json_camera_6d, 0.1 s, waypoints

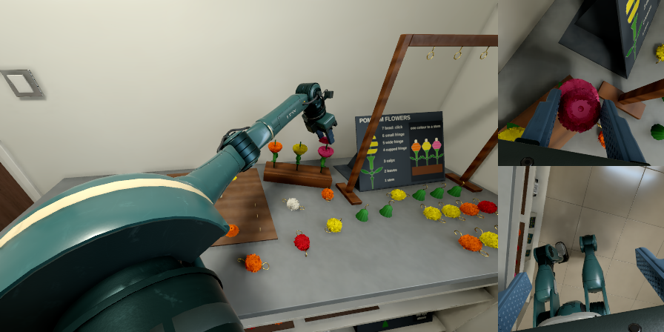R 380 107 61, 0 84 54, 58 44 -69, 110. L 291 -106 706, 53 55 64, 44 47 -77, 42. Base. Head 55 32. Camera 498, 0 -84 -54
{"right": {"position": [0.380, 0.107, 0.061], "rotation": [0.816, -0.309, 0.488, 0.578, 0.437, -0.690], "gripper": 0.110}, "left": {"position": [0.291, -0.106, 0.706], "rotation": [0.726, -0.687, -0.005, 0.439, 0.469, -0.766], "gripper": 0.042}, "base": [0.000, 0.000, 0.000], "head": [0.955, 0.565]}

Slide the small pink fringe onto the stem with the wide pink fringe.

{"right": {"position": [0.380, 0.108, 0.062], "rotation": [0.816, -0.310, 0.488, 0.578, 0.437, -0.689], "gripper": 0.110}, "left": {"position": [0.301, -0.102, 0.715], "rotation": [0.730, -0.683, -0.003, 0.441, 0.474, -0.762], "gripper": 0.041}, "base": [0.000, 0.000, 0.000], "head": [0.942, 0.560]}
